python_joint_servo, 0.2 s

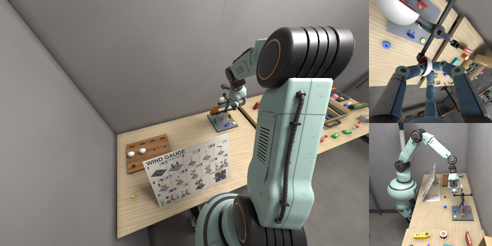R joints 20 28 95 -30 43 89, 501 -285 254, 6 -42 -91, 1 -91 42, 8, tips 0 -11 146, 11 6 146, -10 6 146. Torso joints 305. Base. Camera 43 189 771, 60 -17 -78, -27 -96 0
arm.servo_j([0.352, 0.487, 1.659, -0.523, 0.758, 1.562])
arm.gripper.move(0.008)
arm.move_thumb(0.000, -0.011, 0.146)
arm.move_index(0.011, 0.006, 0.146)
arm.move_middle(-0.010, 0.006, 0.146)
torso.move(0.305)
base.move(0.000, 0.000, 0.000)

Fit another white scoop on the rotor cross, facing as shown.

arm.gripper.move(0.037)
arm.move_thumb(0.000, -0.029, 0.146)
arm.move_index(0.025, 0.014, 0.146)
arm.move_middle(-0.024, 0.014, 0.146)
